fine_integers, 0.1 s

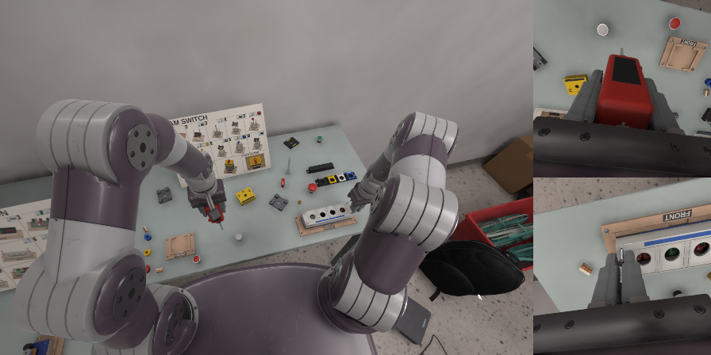R 372 -393 102, 0 1 -100, -11 99 1, 8. L 356 113 244, 0 0 -100, -13 99 0, 46. Base. Camera 14 -10 891, 56 -7 -82, -12 -99 0
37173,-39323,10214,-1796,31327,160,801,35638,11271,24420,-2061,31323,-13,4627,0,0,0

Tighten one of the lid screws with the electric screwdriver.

37240,-39390,9952,-1787,31322,144,1,35638,11267,24513,-2062,31337,-28,3617,7,5,0
